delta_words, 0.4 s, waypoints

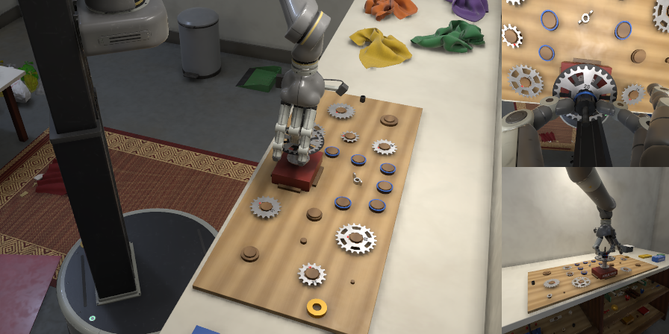R 116 781 1080, -1 100 -1, -30 -1 -95, 32, tips 0 -29 158, 30 108 168, 0 26 161, -30 109 169. Base. Camera 924, 0 64 77, 100 1 0

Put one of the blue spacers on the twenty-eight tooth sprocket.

R down 19 tipaway 0 close 15t500504498i500496503m500492496r500495503 B500500500
